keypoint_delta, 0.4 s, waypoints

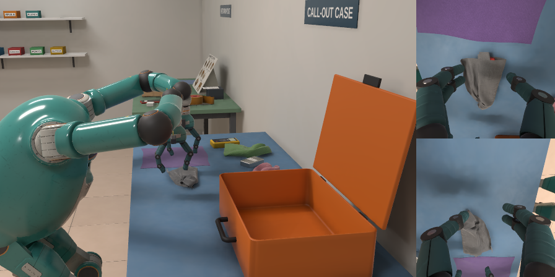R -121 520 1494, 0 100 0, -99 0 -14, 60, tips 0 -39 146, 12 38 147, -12 38 147. L -101 529 1715, 0 100 -1, 99 0 15, 74, tips 0 46 145, 12 -45 147, -12 -45 147. Base. Camera 1419, 0 27 96, 100 1 0

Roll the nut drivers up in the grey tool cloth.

R516497532505500502496500500t500498500i500502500m500501500 L475485529506500501497500500t500500500i500500500m500500500 B500500500
